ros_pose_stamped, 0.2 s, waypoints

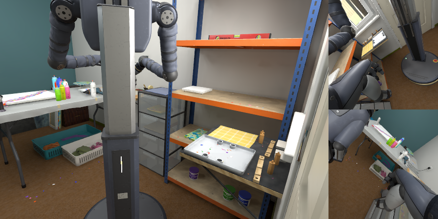R 523 -62 238, 0 1 -100, 67 74 1, 32, tips 15 15 125, 15 79 126, 6 44 75, -10 40 66, -22 39 60. L 388 61 237, 0 -1 -100, 67 74 -1, 32, tips 15 -15 124, 15 -79 125, 6 -44 74, -10 -40 66, -21 -39 60. Base. Camera -894 -35 482, 94 -20 -29, -19 -98 4
right_pose: {position: {x: 0.5229, y: -0.0618, z: 0.2377}, orientation: {x: 0.360, y: 0.933, z: 0.006, w: 0.000}}
right_gripper: {position: 0.0321}
right_thumb: {thumb_x: 0.0150, thumb_y: 0.0145, thumb_z: 0.1245}
right_index: {index_x: 0.0153, index_y: 0.0795, index_z: 0.1257}
right_middle: {middle_x: 0.0058, middle_y: 0.0438, middle_z: 0.0746}
right_ring: {ring_x: -0.0099, ring_y: 0.0403, ring_z: 0.0661}
right_little: {little_x: -0.0216, little_y: 0.0392, little_z: 0.0596}
left_pose: {position: {x: 0.3882, y: 0.0611, z: 0.2374}, orientation: {x: -0.360, y: -0.933, z: 0.006, w: 0.000}}
left_gripper: {position: 0.0317}
left_thumb: {thumb_x: 0.0150, thumb_y: -0.0145, thumb_z: 0.1244}
left_index: {index_x: 0.0152, index_y: -0.0789, index_z: 0.1253}
left_middle: {middle_x: 0.0062, middle_y: -0.0435, middle_z: 0.0744}
left_ring: {ring_x: -0.0099, ring_y: -0.0400, ring_z: 0.0660}
left_little: {little_x: -0.0213, little_y: -0.0392, little_z: 0.0599}
base: {forward: 0.0000, left: 0.0000, turn_left: 0.000}

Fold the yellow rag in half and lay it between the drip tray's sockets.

right_pose: {position: {x: 0.5229, y: -0.0621, z: 0.2376}, orientation: {x: 0.360, y: 0.933, z: 0.006, w: 0.000}}
right_thumb: {thumb_x: 0.0151, thumb_y: 0.0144, thumb_z: 0.1245}
right_index: {index_x: 0.0153, index_y: 0.0797, index_z: 0.1257}
right_middle: {middle_x: 0.0058, middle_y: 0.0438, middle_z: 0.0747}
right_ring: {ring_x: -0.0099, ring_y: 0.0404, ring_z: 0.0654}
right_little: {little_x: -0.0214, little_y: 0.0392, little_z: 0.0596}
left_pose: {position: {x: 0.3880, y: 0.0610, z: 0.2375}, orientation: {x: -0.360, y: -0.933, z: 0.006, w: 0.000}}
left_gripper: {position: 0.0322}
left_thumb: {thumb_x: 0.0151, thumb_y: -0.0146, thumb_z: 0.1244}
left_index: {index_x: 0.0152, index_y: -0.0791, index_z: 0.1253}
left_middle: {middle_x: 0.0062, middle_y: -0.0435, middle_z: 0.0737}
left_little: {little_x: -0.0211, little_y: -0.0393, little_z: 0.0600}
base: {forward: 0.0139, left: -0.0008, turn_left: -0.124}
